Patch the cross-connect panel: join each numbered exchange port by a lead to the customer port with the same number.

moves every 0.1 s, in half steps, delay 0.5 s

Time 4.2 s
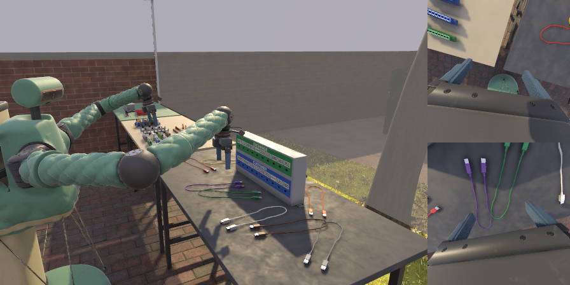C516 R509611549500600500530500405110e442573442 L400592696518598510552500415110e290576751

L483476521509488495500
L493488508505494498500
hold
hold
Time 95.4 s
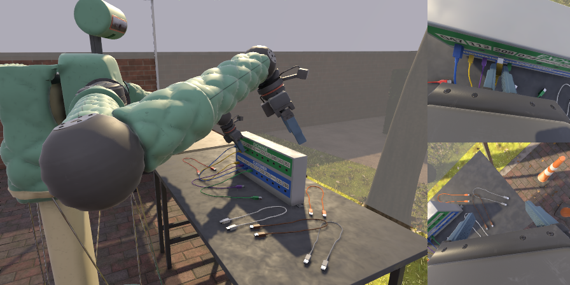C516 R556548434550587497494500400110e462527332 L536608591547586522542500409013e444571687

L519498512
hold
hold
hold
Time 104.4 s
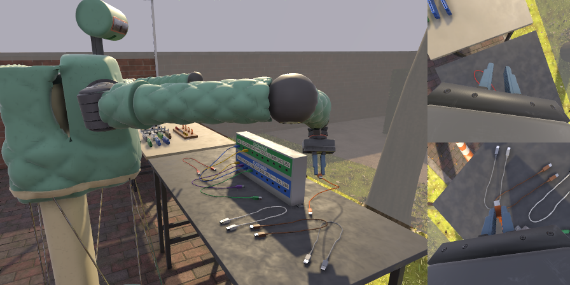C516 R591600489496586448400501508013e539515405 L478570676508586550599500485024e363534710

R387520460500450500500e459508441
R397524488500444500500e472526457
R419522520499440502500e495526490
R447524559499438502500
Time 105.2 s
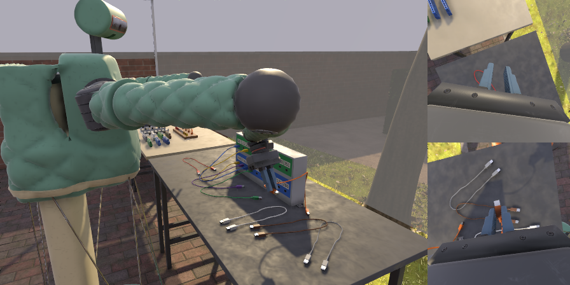C516 R547606470528586456415501447013e522517376 L478570676508586550599500485024e363534710

R510514633502444501500e552494604
R513514632502444501500e544500601
R514518634502444501500e540500600
R515522632502442501500e534504595
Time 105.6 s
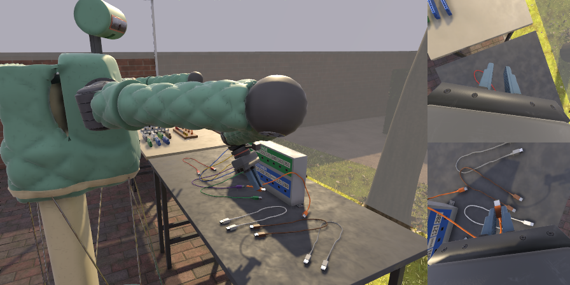C516 R540612492545585474451499413013e533519393 L478570677508586550599500485024e364535710

R517528627503440499500e527510586
R523546601503444499500e519520561
R531558570502454501500e513524544
R534556539502470501500
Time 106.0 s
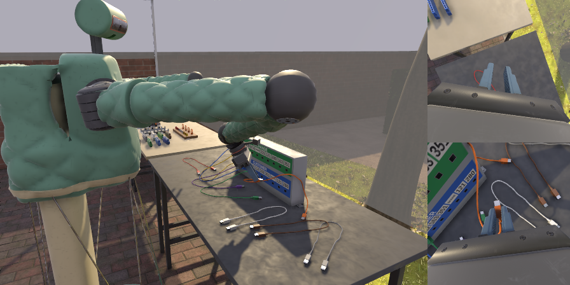C516 R542615517551586492485499401013e541518409 L478570677508586550599500485024e364535710

R534542522502484501500
R523522507
R509506499
R501498498501500498500
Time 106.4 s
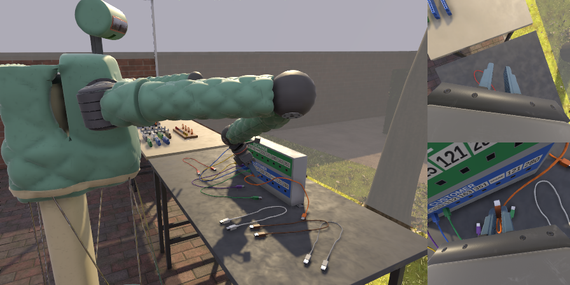C516 R546622544550586514528499404013e547519426 L478570677508587550599500485024e364535710

hold
hold
R508500501
R516500504501500498500
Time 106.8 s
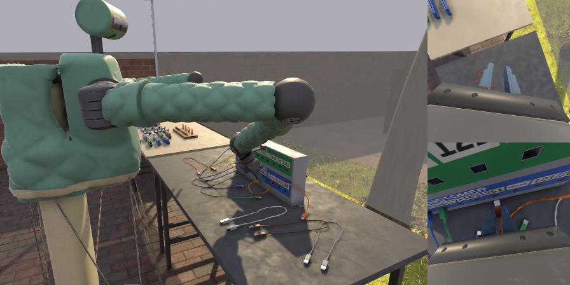C516 R552632550546586521542500409013e548524430 L478570676508586550599500485024e364535710

R517498505
R517496505
R515496506
R517498505
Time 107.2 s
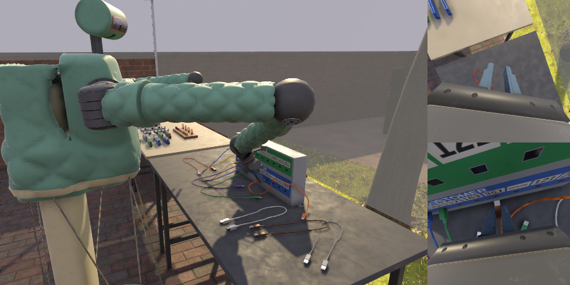C516 R553632551547586521542500409013e548524430 L478570677508586550599500485024e364535710

R519498505
R521498506
R517498505
hold
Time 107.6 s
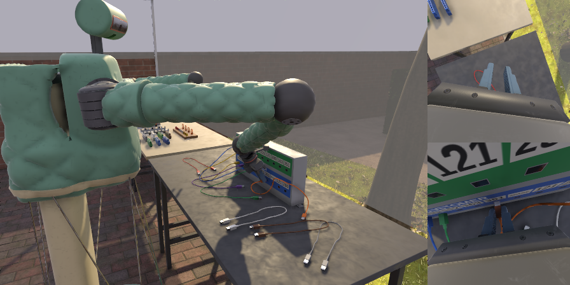C516 R556632552547585522542500409013e548524431 L478570677508586550599500485024e364535710

hold
R506498500
R499498497
hold
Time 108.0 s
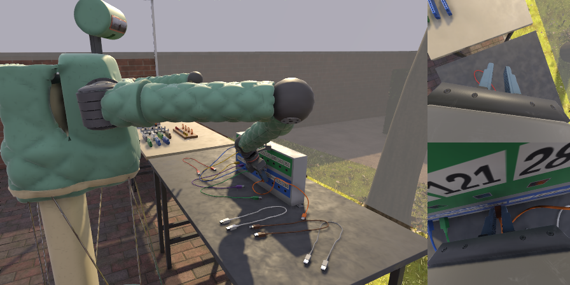C516 R558632553547586521542500409013e548524432 L478570676508586550599500485024e364535710

R497498497
hold
hold
R499496497500500500511
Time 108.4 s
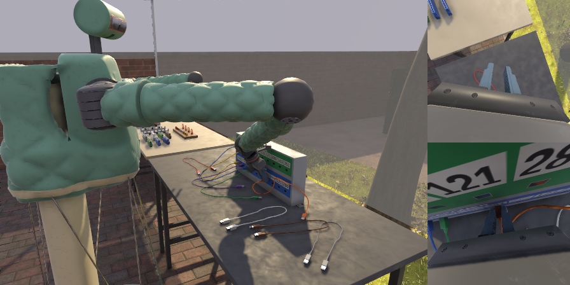C516 R558632553547586521542500409013e548524432 L478570676508586550599500485024e364535710

hold
hold
hold
hold
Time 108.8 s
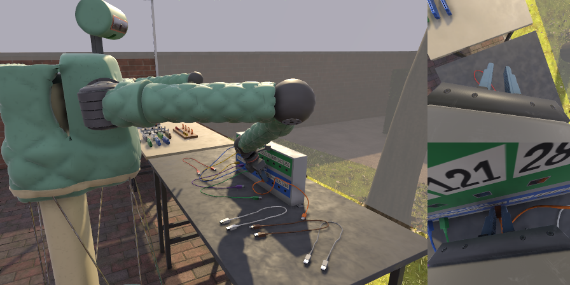C516 R558632553548585522542500409013e548524431 L478570677508586550599500485024e364535710

hold
R484474496502502501500 L497496497500488500500
R470452495502506501500 L494496498500476500500
R466448499500510500500e502474518 L494496498500474500500
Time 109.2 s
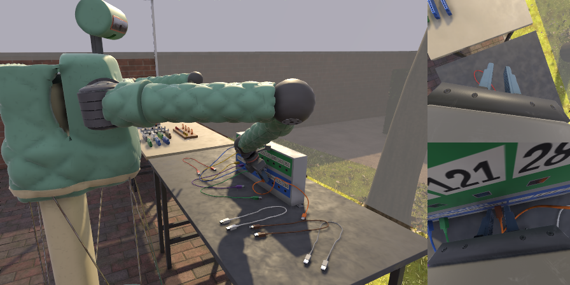C516 R558632553548585522542500409024e548524431 L478570677508586550599500485024e364535710

R472458506500514500500 L494496498500476500500
R474462511500516500500 L496498499500478500500
R474464511500518500500 L497498497500478500500e532502502
R473462513500518500500 L497496497500478500500e529482503
R473466513500516500500 L495494496500480500500e523472502
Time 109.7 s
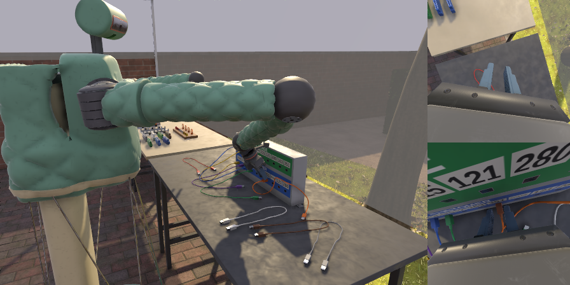C516 R555627552548585521540500408024e548522430 L478570676503587550600500493024e366535710

R475468514500516500500 L495494496500480500500e522468504
R477466515500518500500 L495494496500480500500e523470502
R477472515500518500500 L495498496500482500500
R478468517500518500500 L497496497500482500500
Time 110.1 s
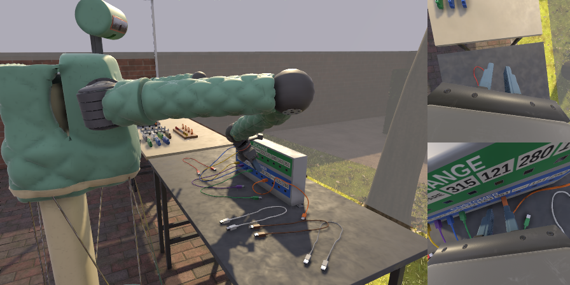C516 R548618555550585515528500404024e549517437 L477570677494587549599500512024e371535710

R474470518500518500500 L497498497500482500500
R465468523500524500500 L495496496500476500500
R453468531500532500500 L493496495502470501500e525440497
R447468537500536500500 L493494495502466501500e527438498
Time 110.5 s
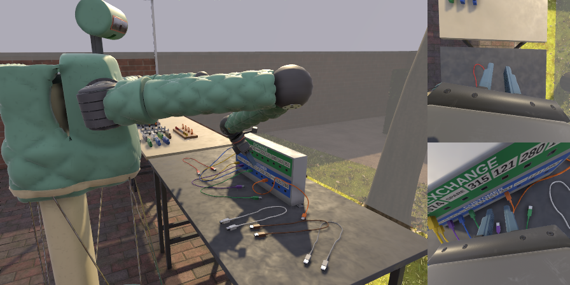C516 R544613558551585509517500402024e549515442 L477570676488587548597500525024e373530710

R436476548500542500500 L491492494500456500500e529440496
R418486560500552500500 L492490493500442500500e534440496
R404504570500556500500e484524657 L492496493500440500500e532456495
R403520572500556500500e469496662 L494498493500446500500e527478498
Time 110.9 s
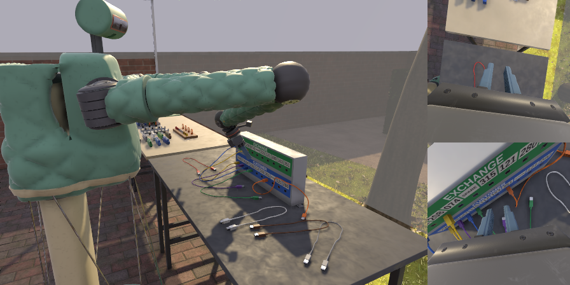C516 R538607563552585502503500400024e550513451 L476570676481587546592500539024e375527711

R403524572500554500500e457476659 L494496493500456500500e522486498
R401532571500554500500e448480654 L495496491500466500500e520492499
R402536569502554501500e446504638 L497496492500480500500e515496500
R406536569502554501500e453538615
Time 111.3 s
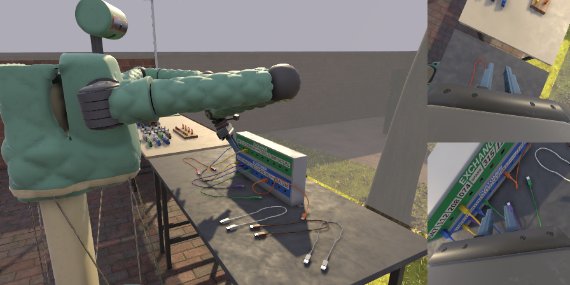C516 R525602573550585485471500404024e550516474 L475570676468587538577500564024e379516710

R406542569502554501500
R406548570502556501500
R423560554502552501500
R448574533502546501500
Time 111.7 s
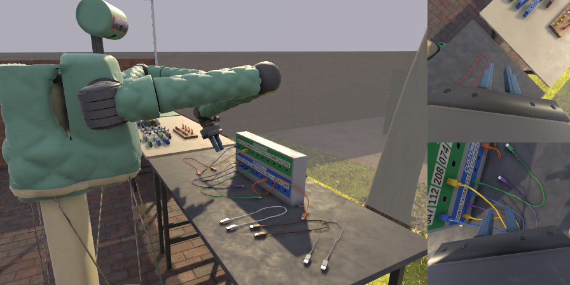C516 R501609591538585464431500427024e538513514 L474570675456587525550500587024e382512710

R471576514502534501500
R488566504502518501500
R496542499503508499500
R500516496
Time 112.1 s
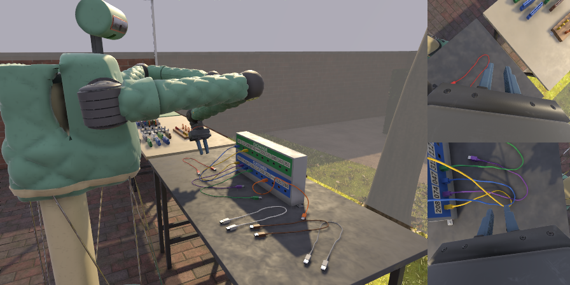C516 R484617605523585453410500456024e531523529 L474570675456586524549500587024e382512709

hold
hold
hold
hold
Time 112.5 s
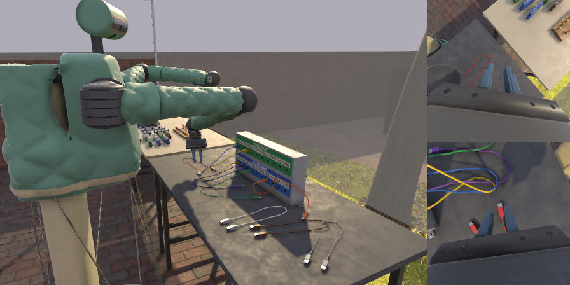C516 R476633610510586449402500480024e528537535 L474570675456586524549500587024e382512709

R499518497499498502500
R499538497497498501500
R497542497
R497536497
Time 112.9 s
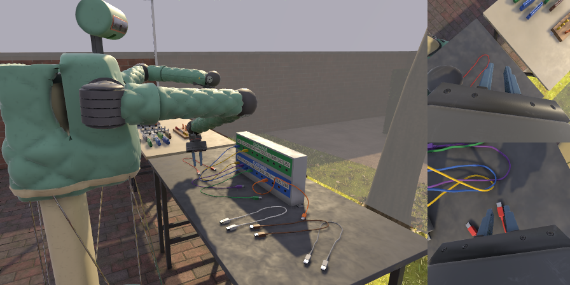C516 R476635610510586450402500481024e528539535 L474570675456587524549500587024e382512710

R499520497
hold
hold
hold
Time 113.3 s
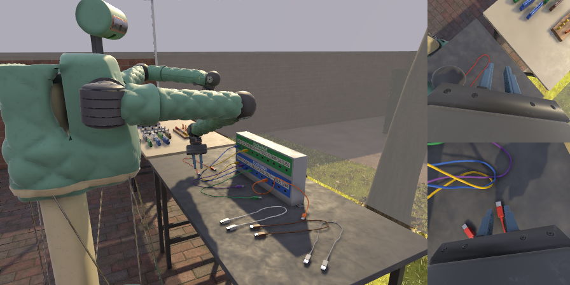C516 R476642610510585449402499480024e526543536 L474570675456586524549500587024e382512710

hold
R499498497500500500476
hold
hold
hold
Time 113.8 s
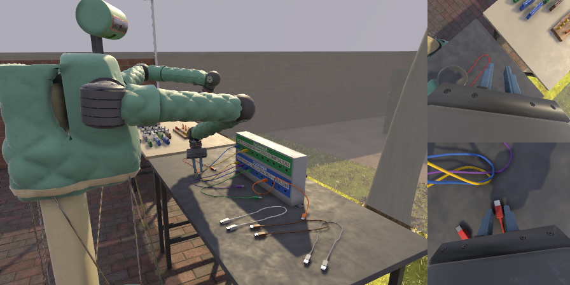C516 R476645610510585449402500480024e526545536 L474570675456587524549500587024e382512710

hold
hold
R499468497500496500500
R501438498500490500500
R505410498501476498500
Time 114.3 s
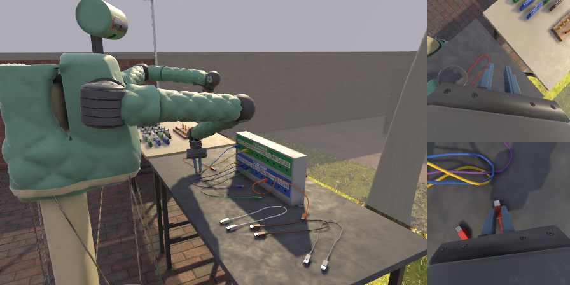C516 R476645610510585449402499480013e526545536 L474570675456587524549500587024e382512710

R512394492500462500500
R537394472500450500500
R565412450500446500500
R584430434500444500500
R591446428500446500500
